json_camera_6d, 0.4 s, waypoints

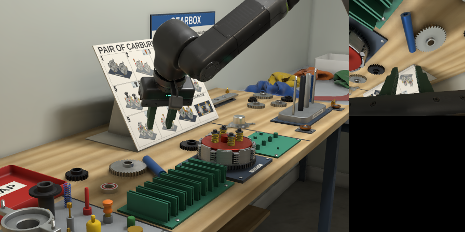R -34 15 1056, -17 71 69, -96 3 -28, 33. Base. Camera 394, 1 -97 -26
{"arm": {"position": [-0.034, 0.015, 1.056], "rotation": [0.220, 0.706, -0.673, -0.960, 0.034, -0.278], "gripper": 0.033}, "base": [0.000, 0.000, 0.000]}

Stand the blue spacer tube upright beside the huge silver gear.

{"arm": {"position": [-0.033, 0.080, 1.024], "rotation": [0.312, 0.740, -0.596, -0.922, 0.085, -0.377], "gripper": 0.033}, "base": [0.000, 0.000, 0.000]}
